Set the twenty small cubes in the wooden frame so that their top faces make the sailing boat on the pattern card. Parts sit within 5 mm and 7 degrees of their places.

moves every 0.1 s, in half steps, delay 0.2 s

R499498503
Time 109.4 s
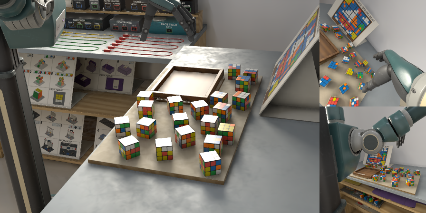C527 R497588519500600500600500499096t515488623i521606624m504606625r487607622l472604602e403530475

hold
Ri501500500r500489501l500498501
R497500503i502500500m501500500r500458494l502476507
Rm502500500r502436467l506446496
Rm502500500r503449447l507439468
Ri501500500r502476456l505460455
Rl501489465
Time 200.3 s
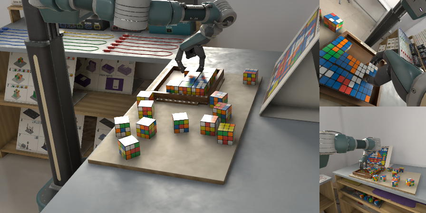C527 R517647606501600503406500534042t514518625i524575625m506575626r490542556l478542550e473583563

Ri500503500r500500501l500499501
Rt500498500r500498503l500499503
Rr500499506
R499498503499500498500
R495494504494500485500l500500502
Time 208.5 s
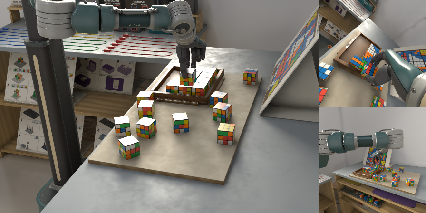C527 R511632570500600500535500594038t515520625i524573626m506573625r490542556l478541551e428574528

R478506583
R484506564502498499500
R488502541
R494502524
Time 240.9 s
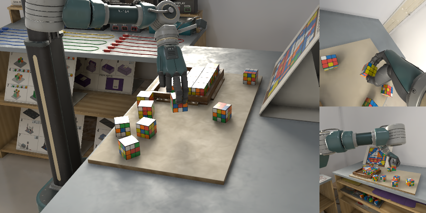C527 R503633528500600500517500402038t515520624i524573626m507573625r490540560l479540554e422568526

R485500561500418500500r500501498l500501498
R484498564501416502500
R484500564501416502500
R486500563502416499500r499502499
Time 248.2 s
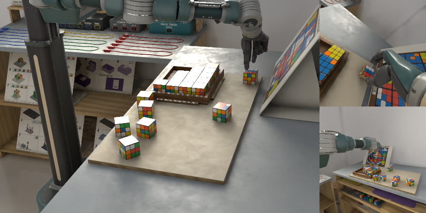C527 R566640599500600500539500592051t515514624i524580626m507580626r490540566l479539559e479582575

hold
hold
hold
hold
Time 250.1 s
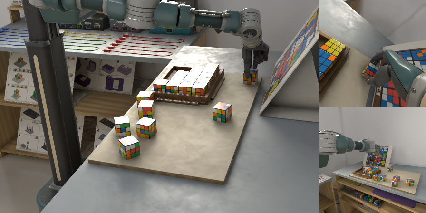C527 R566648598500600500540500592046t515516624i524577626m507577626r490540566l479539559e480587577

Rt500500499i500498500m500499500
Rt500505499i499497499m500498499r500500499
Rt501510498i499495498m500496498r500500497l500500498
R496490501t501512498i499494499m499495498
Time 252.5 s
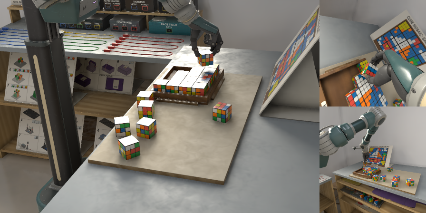C527 R527633606499600500598501521038t515520624i524572626m506573625r490542556l478542551e456537554

R417506523500562500500e518526502
R434506519500548500500
R456506513498532501500
R475504507499518503500
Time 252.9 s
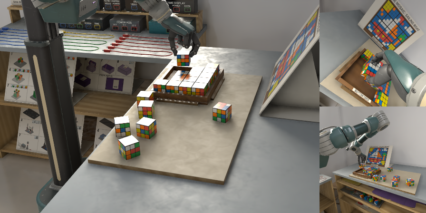C527 R510634610501600501597499477038t515520624i524572626m506573625r490542556l478542551e455545549

R489502504499508503500
R495500504
hold
hold
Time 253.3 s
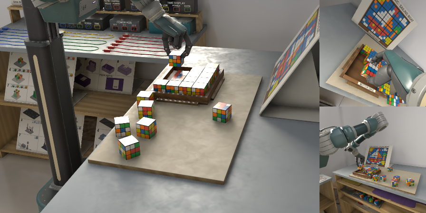C527 R505634611500600500594500466038t515520624i524572626m506573625r490542556l478542551e458546551

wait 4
R501500502
hold
R501500502
hold
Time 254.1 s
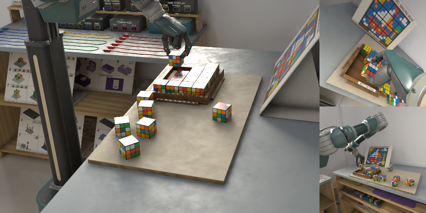C527 R505634611500600500594500466038t515520624i524572626m506573625r490542556l478542551e458546551

Rt500511498r499501500
hold
R499502503
R501508504502502499500
R504520505
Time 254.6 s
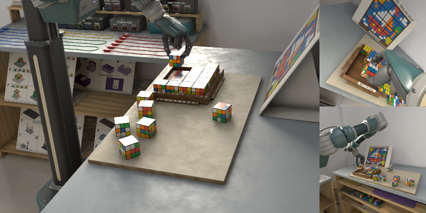C527 R505634611500600500594500466038t515520624i524572626m506573625r490543556l478542551e458546551

R501536504
R499546503499500498500e517530506
R498546501
R497538499
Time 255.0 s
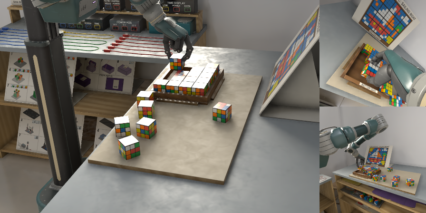C527 R506640611500600501594500465038t514520624i524572626m506573625r489543556l478542551e461551552

R497528499
R497516499t501506499i499496499m500497499
R498506501t500501500i500499500m500499500
Rt500499500i500501500m500501500
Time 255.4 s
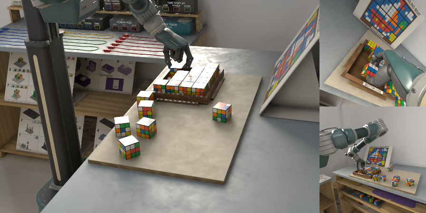C527 R506647611501600501594500465038t514520624i524572626m506573625r489543556l478542551e462556552

Rt500499500i500502500m500502500
Rt500498500i500503500m500503500
Rt500498500i500503500m500503500
Rt500497500i500504500m500504500
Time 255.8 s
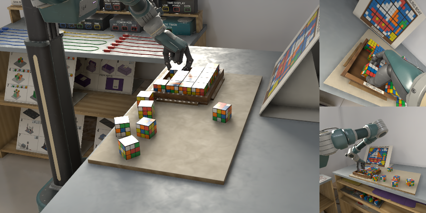C527 R506647611501600501594500465041t514518624i524574626m506574626r489543556l478542551e462556552

Rt500499500r500500503l500499501
Rr500499504l501497504
Rr500498507l501498506
R497498503498500494500l500500504
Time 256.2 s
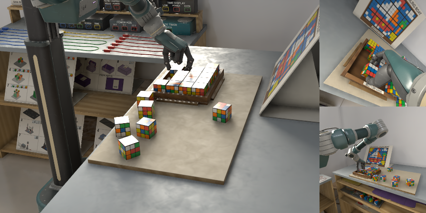C527 R506647611501600501594500465048t514516624i524578626m506578626r489543557l478542551e462556552

R495494504492500479500r500500503l500500503
R491492505488500468500r500500502
R492490507486500463500e518536508
R498492505489500470500r500500502l501500501e511542500
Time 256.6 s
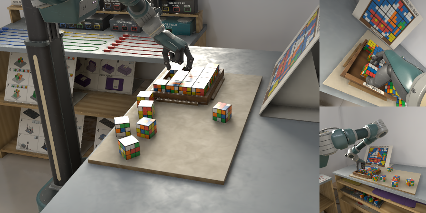C527 R506647611506600499594494465048t514516624i524578626m506579626r490541563l478540557e463557552

R508496499494500483500r500500501l501500501
R519498493r500499501
R525498493499500498500l500500501
R523500493
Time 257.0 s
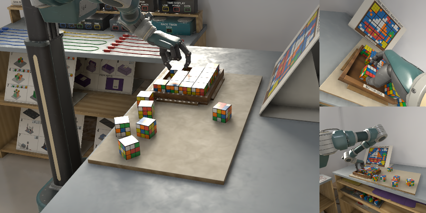C527 R506645611525596491590473467048t514516624i524578626m506579626r490541565l479540558e465563553

R519500495
R516500496
R510498498
R506500500
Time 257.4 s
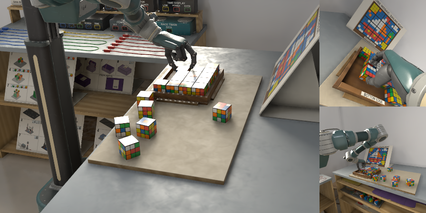C527 R511645609526596491590472467048t514516624i524578626m506579626r490540566l478540559e464563552

hold
hold
Rt501499501
hold
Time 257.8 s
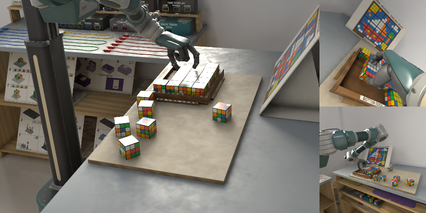C527 R513645608526596491590472467049t515515624i524578626m506579626r490540566l478540559e464563552

R499498503
R501488502502500512500e492476495
R500474500508500527500t500499500i500501500m500501500e479454489
R498464490512502536500e468444482
R493466477512504538500e458450475
R485476454510508526500e447466462
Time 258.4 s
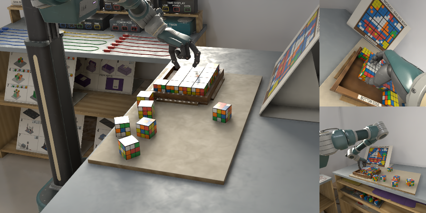C527 R512642608515599495593484466050t515514625i524579626m506579626r490540566l478540559e463559551

R473488429504514511500e436486452
R462496405501518502500e418504437
R455500389500520500500e397528426
R451502384500522500500e381548424
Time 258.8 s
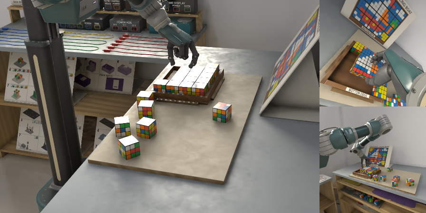C527 R507638594500600500590500457051t515514625i524579626m506580626r490540566l478540559e448552541

R451500382498522501500e374550433
R453498383498522501500e370548447
R452500381498522501500e369542460
R452500379498522501500
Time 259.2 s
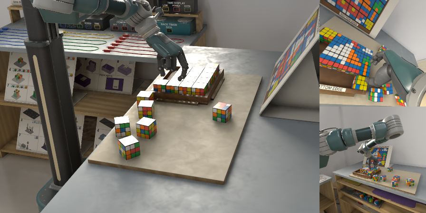C527 R499638573500600500584500446051t515514625i524579626m506580626r490540566l478540559e430559530

R451500382498522501500
R451498384498522501500
R453500383500522500500
R452498381500520500500
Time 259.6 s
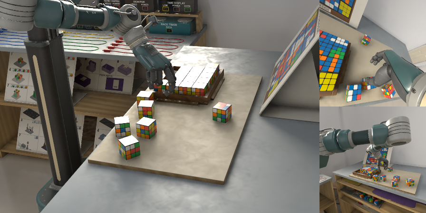C527 R489639549500600500575500434051t515514625i524579626m506580626r490540566l478540559e405566524

R452498381497520499500
R452498381497522499500
R451502384498522501500
R454504391498520501500
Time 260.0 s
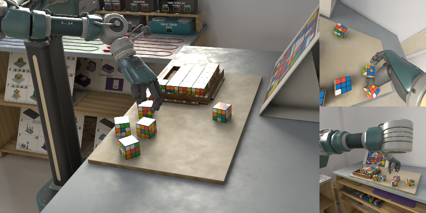C527 R480639525500600500565500424051t515514625i524579626m506580626r490540566l478540559e386572525

R459508404498518501500
R470508426500514500500
R477506447500510500500
R486502469497506499500
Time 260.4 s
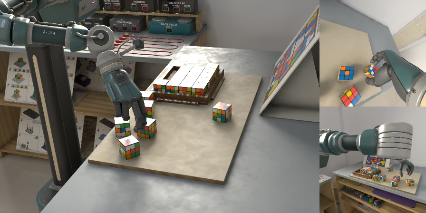C527 R471640504500600501554501416051t515514625i524579626m506580626r490540566l478540559e376574528

R492500486497504499500
hold
hold
hold
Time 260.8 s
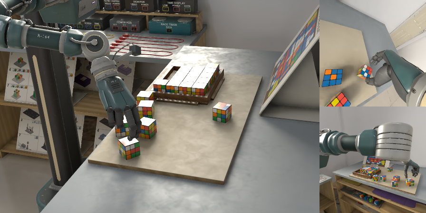C527 R469641497500600500550500414051t515514625i524579626m506580626r490540566l478540559e375575528

R499514503500502500500
R498528501
R498536501
R498532501
R499524503
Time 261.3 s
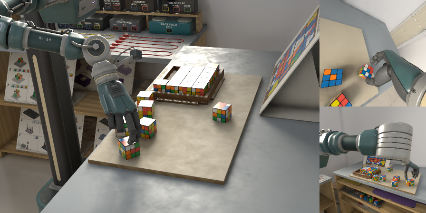C527 R469645497500600500549500413051t515514625i524579626m506580626r490540566l478540559e376575528

R499516503t500503500i500497500m500497500
R499508503t500506500i500495500m500494500
Ri500494500
Rt500505500i500494500m500494500
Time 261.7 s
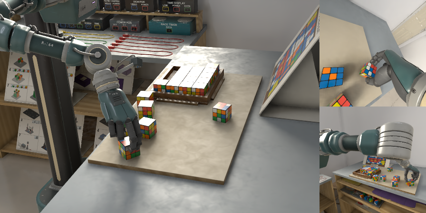C527 R468649497500600500549500413048t515515625i524578626m506578626r490540566l478540559e377575527

Rt500503499i500498499m500498499
Rt500507498i499497499m500497499r500500499l501500499
Rt501512498i499496499m500496499r500500497l501500497
Rt501512498i499495500m500495499
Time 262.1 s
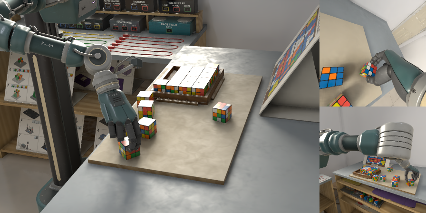C527 R468650497500600500549500413040t515519625i524573625m506573625r490540566l478540559e377575527

Ri500494499m500494498r500500497
R499496503t501511498i499493499r500500497l501500498
R499482503l501500498
R499462503i499494499r500500497l500500498
